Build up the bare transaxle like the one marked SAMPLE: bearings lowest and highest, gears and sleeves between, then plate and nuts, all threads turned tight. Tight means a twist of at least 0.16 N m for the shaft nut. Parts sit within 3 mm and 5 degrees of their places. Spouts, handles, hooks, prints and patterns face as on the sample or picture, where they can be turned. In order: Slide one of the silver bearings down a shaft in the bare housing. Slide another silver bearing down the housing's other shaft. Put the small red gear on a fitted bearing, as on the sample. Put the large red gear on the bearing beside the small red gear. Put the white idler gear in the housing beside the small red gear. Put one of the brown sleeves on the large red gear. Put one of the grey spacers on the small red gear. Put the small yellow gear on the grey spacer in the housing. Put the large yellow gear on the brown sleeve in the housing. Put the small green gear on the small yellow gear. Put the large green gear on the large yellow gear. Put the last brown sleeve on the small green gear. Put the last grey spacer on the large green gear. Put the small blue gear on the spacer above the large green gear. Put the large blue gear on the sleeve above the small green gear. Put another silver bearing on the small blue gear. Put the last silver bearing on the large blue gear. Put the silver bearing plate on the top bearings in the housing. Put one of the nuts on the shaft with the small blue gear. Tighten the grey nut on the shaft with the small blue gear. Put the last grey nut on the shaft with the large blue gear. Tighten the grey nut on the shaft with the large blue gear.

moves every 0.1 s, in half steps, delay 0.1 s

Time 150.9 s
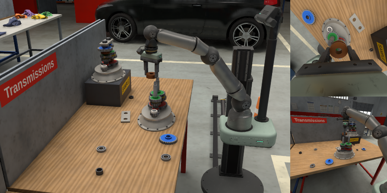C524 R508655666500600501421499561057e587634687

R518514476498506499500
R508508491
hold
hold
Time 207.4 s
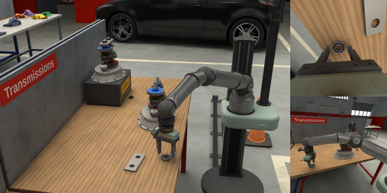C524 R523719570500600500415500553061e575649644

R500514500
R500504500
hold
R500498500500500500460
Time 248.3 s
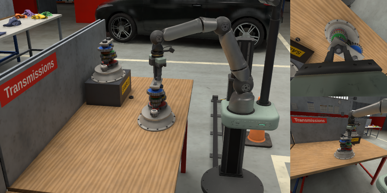C524 R515665679500600500549500413029e603596699

R500500500500496500500
R500500500500462500500
R500500500500418500500
R500500500500396500500
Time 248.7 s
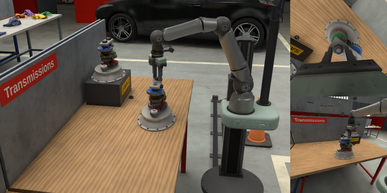C524 R515665679500600500559500419041e603596700

R500500500501392498500e494504516
R500500500501390498500
R499500502498392499500
R500500500498392499500
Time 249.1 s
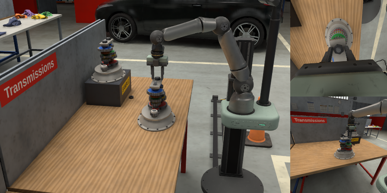C524 R515665679500600501599500488041e602596702

R500500500500392500500
R500500500499390502500e497500519
R500500500499390502500
R500500500500392500500
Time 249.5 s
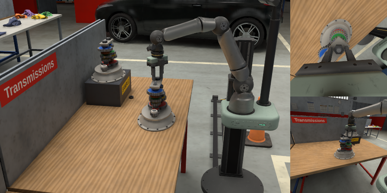C524 R515665679500600500575500566041e602596705

R501500498500392500500
R500500500500392500500e494506519
R500500500500392500500
R499500502500390500500
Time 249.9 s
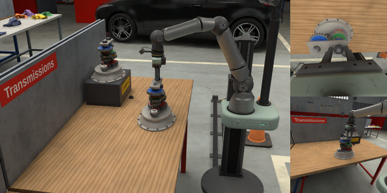C524 R515665679500600500502500600041e601597708

R500500500500390500500
R500500500500392500500e492506522
R500500500500392500500
R499502502500392500500
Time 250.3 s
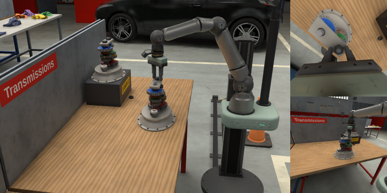C524 R515665679500600500427500568041e599598712

R501500498500390500500e489508525
R500500500500390500500
R499500502500392500500
R500500500500392500500e487514528
